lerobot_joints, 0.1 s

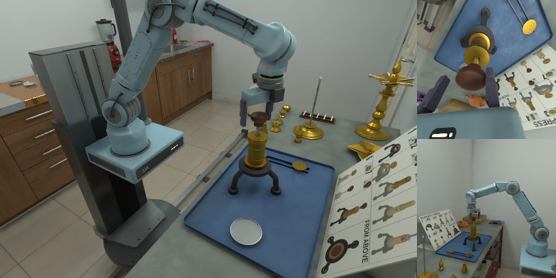R joints -18 30 -14 82 -15 82 12, 601 85 256, 0 1 -100, 55 83 1, 72. Torso joints 483. Base. Camera 786 -509 552, -46 71 -52, 85 53 -3
{"j1.pos": -17.7, "j2.pos": 29.9, "j3.pos": -14.1, "j4.pos": 81.8, "j5.pos": -15.3, "j6.pos": 82.1, "j7.pos": 12.3, "grip.pos": 100, "t1.pos": 482.6, "forward.pos": 0.0, "left.pos": 0.0, "turn_left.pos": 0.0}

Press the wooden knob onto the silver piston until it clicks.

{"j1.pos": -17.8, "j2.pos": 29.6, "j3.pos": -14.1, "j4.pos": 79.6, "j5.pos": -16.6, "j6.pos": 85.3, "j7.pos": 11.6, "grip.pos": 100, "t1.pos": 482.7, "forward.pos": 0.0, "left.pos": 0.1, "turn_left.pos": 0.0}
